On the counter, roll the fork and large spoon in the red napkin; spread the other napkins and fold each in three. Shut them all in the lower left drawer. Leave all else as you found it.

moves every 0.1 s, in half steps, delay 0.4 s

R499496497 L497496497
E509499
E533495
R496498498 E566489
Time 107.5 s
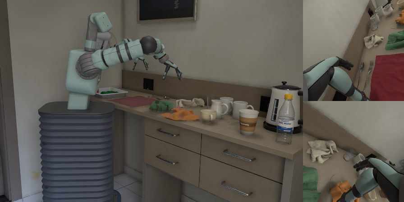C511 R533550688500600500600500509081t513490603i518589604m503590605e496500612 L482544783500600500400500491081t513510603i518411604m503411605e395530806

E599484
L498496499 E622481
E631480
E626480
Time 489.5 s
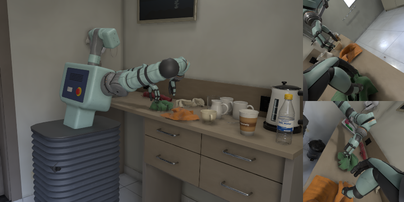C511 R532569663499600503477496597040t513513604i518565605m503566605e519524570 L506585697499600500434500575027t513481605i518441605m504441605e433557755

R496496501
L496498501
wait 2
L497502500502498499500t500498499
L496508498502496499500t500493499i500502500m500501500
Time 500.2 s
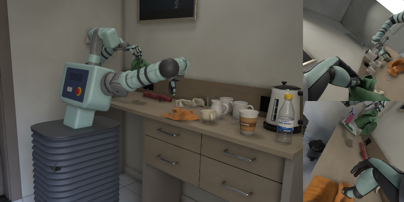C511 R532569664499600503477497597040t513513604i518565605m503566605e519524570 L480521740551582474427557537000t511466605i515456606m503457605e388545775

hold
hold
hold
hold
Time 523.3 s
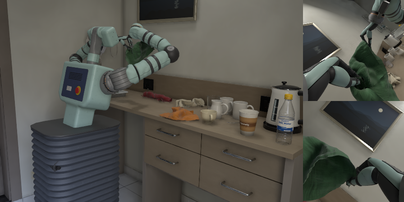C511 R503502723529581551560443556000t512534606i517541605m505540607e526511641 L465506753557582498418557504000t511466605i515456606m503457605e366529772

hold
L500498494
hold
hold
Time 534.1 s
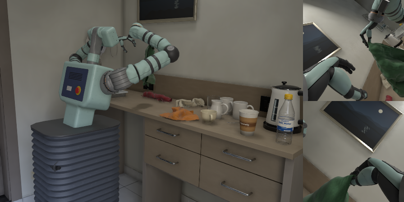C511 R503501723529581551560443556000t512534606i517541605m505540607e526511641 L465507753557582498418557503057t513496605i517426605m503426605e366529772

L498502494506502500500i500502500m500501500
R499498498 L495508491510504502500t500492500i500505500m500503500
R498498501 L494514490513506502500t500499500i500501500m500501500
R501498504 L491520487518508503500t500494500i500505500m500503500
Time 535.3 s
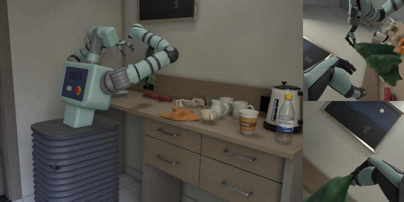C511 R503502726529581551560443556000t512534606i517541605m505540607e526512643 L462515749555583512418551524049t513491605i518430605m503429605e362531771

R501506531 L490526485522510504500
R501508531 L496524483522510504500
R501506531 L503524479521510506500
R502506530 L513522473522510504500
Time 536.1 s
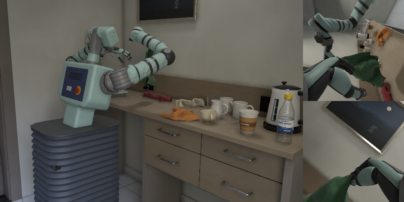C511 R504506742529581551560443556000t512534606i517541605m505540607e521516655 L459529744553578533421531553050t513492605i518429605m503429605e362534772

R499502514 L549514455521510503500
R501500510 L546514455521510503500
R498500507 L544514456521510503500
R500498503 L541512462518508503500
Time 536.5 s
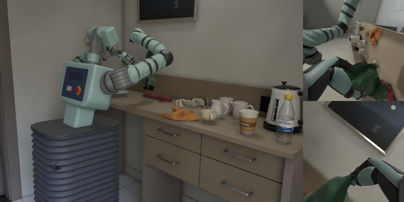C511 R504508747529581551560443556000t512534606i517541605m505540607e520517658 L466533737553574541424521562050t513492605i518429605m503429605e373534774

R500498500 L533510468515508503500
L523506478511506501500
R499496498 L511502485506502500500
L503498492503502500500
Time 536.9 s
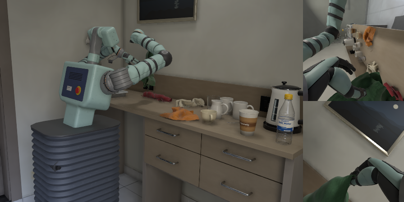C511 R504509751529581552560443556000t512534606i517541605m505540607e518518660 L477536728555568549429507570050t513492605i518429605m503429605e392532774

hold
hold
hold
hold
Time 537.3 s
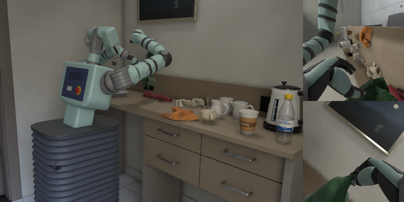C511 R504509751529580552560442556000t512534606i517541605m505540607e518518660 L483538724556564553431500573050t513492605i518429605m503429605e401531772

L502500499502502499500t500495500i500505500m500505500
L501502502502508499500
L500504503503514497500i500505500m500505500
L502508506503520495500t500500499i500501500m500501500
L505510506503522495500t500495500i500503500m500502500
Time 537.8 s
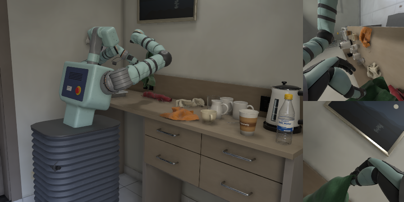C511 R504509751529580552559442556000t512534606i517541605m505540607e518518660 L483538724556564552432500573050t513492605i518429605m503429605e401532772

L505510506503522495500t500499500i500502500m500502500
L505510506503522495500t500497500e491548502
L507510508503520495500t500492499i500506499m500504499
L508510509502514496500t500499500i500501500m500501500
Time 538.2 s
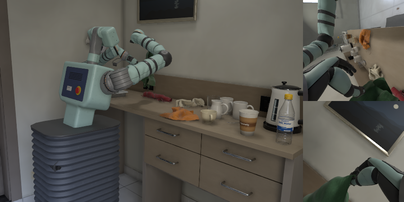C511 R504509751529580552559442556000t512534606i517541605m505540607e518518660 L484540725564561546441500581041t513488604i517434605m503434605e398539773

L511512509502508499500t500501500i500499500
L515514511503504500500
L518514511m500499500
L519514513500500500500
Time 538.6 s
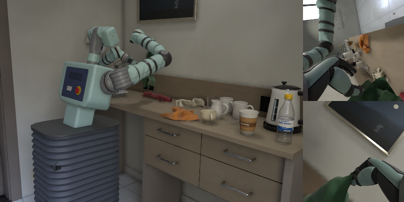C511 R504509751529580552559442556000t512534606i517541605m505540607e518518660 L486543726572558538454500589035t513484604i517437605m503436605e396546774

L518514511
L512508508
L507504505
L503500500
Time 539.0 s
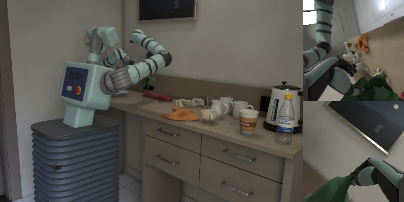C511 R504509751529580552559442556000t512534606i517541605m505540607e518518660 L489547730574557535457500591036t513485604i517436605m503437605e396551774

hold
hold
Lt500497500i500502500m500503500
Lt500495500i500504500m500505500
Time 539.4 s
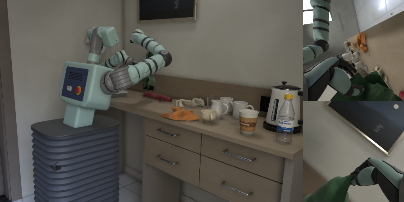C511 R504509751529580552559442556000t512534606i517541605m505540607e518518660 L492549732574557535457500590036t513485604i517436605m503436605e397553773

Li500504500m500505500
Lt500496500i500504500m500505500
Lt500496500i500504500m500505500
Li500504500m500505500
Lt500496500i500504500m500505500
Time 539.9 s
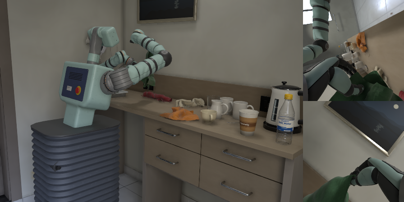C511 R504509751529580552559442556000t512534606i517541605m505540607e518518660 L492549732574557535457500590029t513481604i517439605m503440605e397553773

Lt500496500i500504500m500505500
Lt500496500i500504500m500505500
Lt500496500i500504500m500505500
Lt500496500i500504500m500505500
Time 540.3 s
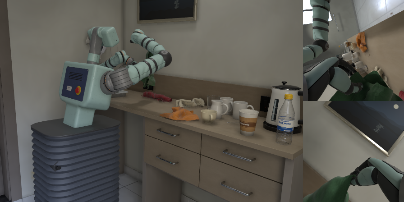C511 R504509751529580552559442556000t512534606i517541605m505540607e518518660 L492549732574557535457500590020t513478604i517444605m503446605e397553773

Lt500496500i500504500m500505500
Lt500496500i500504500m500505500
Lt500496500i500504500m500505500
Lt500496500i500505500
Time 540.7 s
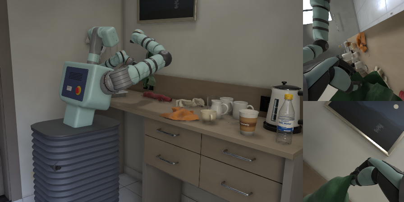C511 R504509751529580552559442556000t512534606i517541605m505540607e518518660 L492549732574557535457500590012t513474604i517448605m503451605e397553773

Lt499496500i500505500m500506500
Lt499495500i500505500
Lt500495500i500505500
Lt500494500i500506499
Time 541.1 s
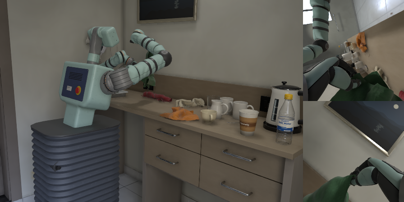C511 R504509751529580552559442556000t512534606i517541605m505540607e518518660 L492549732574557535457500590002t513469604i517452605m503457606e397553773

Lt500492499i500506498
Lt500490497i500506498m501505498
Lt501484494i499510496m501507496
Lt502477491i498515494m501509495
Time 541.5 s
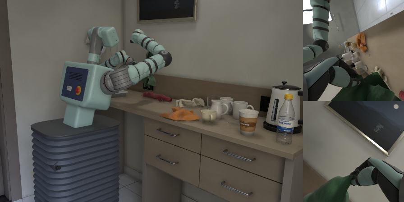C511 R504509751529580552559442556000t512534606i517541605m505540607e518518660 L492549732574557535457500590000t513467606i518456606m503460607e397553773

hold
hold
hold
hold
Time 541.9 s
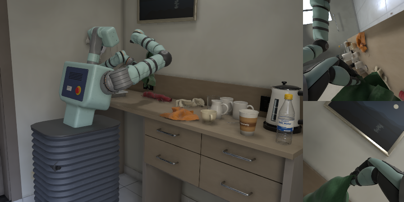C511 R504509751529580552559442556000t512534606i517541605m505540607e518518660 L492549732574557535457500590000t513467606i518457606m504460606e397553773

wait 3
R499500493498500501500 L494496500498498501500
R500504487 L487494503497494505500
R501508483498500501500 L477490510495488510500
R502512477497500503500 L471488515493484514500
R500514476495500504500 L469486516492482515500
R502514475495500504500 L468484518490482516500
